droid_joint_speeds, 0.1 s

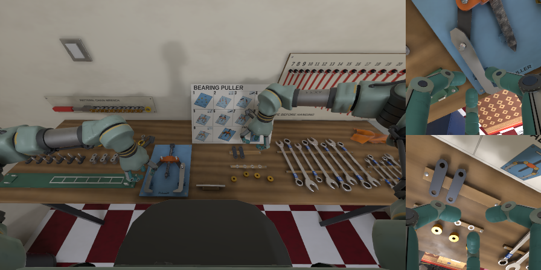R joints 104 40 -117 99 -106 84 -55, 524 -234 86, 0 0 -100, -8 -100 0, 35, tips 0 -26 133, 22 13 133, -22 13 133. L joints 85 56 -94 131 -129 100 -46, 384 234 67, 1 -4 -100, -1 -100 4, 27, tips 0 27 147, 15 -12 144, -15 -11 144. Torso joints 331. Base. Head 0 46. Camera 121 1 567, 69 0 -73, 0 -100 0

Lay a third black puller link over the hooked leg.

[-0.18, -0.11, 0.00, -0.10, -0.07, -0.12, 0.11, 0.75, 0.000, 0.000, 0.000, 0.000, 0.000, 0.000, 0.000, 0.000, 0.000, 0.00, -0.02, 0.01, 0.00, 0.00, 0.01, 0.01, 0.76, 0.000, 0.000, 0.000, 0.014, -0.003, 0.005, 0.000, 0.000, 0.000, 0.000, 0.000, 0.000, 0.00, 0.00, 0.00]
